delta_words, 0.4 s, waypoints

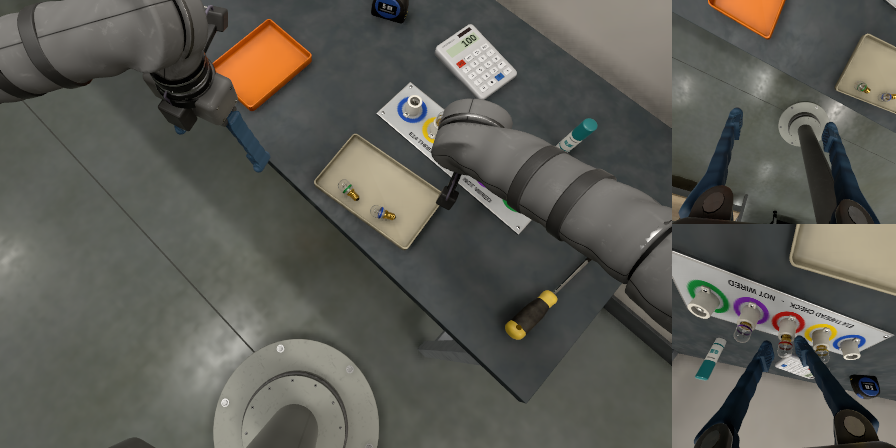R 244 669 348, 32 84 44, -94 20 29, 34. L -173 578 296, 0 100 0, 89 0 -45, 124. Camera 1531, 0 96 28, 100 0 0

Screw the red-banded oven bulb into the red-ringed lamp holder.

R up 4 away 3 tipnear 23 ccw 19 tipleft 9 L right 0
